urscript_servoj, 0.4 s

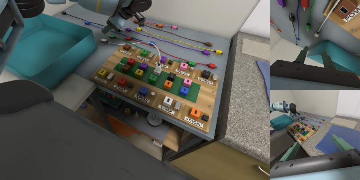R joints 95 111 -53 126 -30 42 -51, 413 -353 1101, 59 70 -40, 77 -64 1, 110. L joints 138 31 -120 76 72 -105 -36, 616 396 962, 1 75 -66, -96 -18 -22, 48. Torso joints 362. Base. Head 28 55. Camera 193 34 1252, 51 27 -82, 47 -88 0
servoj([1.6518, 1.9376, -0.9268, 2.2072, -0.5205, 0.7259, -0.8950]) # right
rq_move(0) # right
servoj([2.4091, 0.5492, -2.0860, 1.3310, 1.2523, -1.8381, -0.6250]) # left
rq_move(144) # left
set_torso([0.362])
set_base([0.000, 0.000, 0.0000])
set_head([0.4889, 0.9610])

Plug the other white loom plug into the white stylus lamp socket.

servoj([1.6534, 1.9386, -0.9296, 2.2076, -0.5185, 0.7258, -0.8977]) # right
servoj([2.2983, 0.4571, -2.1580, 1.1175, 1.2141, -1.8201, -0.8960]) # left
